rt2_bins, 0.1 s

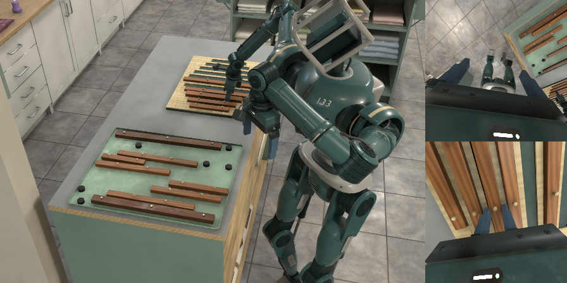R 38 -632 36, 5 -22 -98, -68 -72 12, 25. L 398 123 446, 0 0 -100, 0 -100 0, 110. Base. Camera 1014 972 1297, -38 -68 -63, -87 49 -1

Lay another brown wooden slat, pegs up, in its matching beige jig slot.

0 128 130 127 130 126 126 255 128 128 128 128 128 128 0 128 128 128
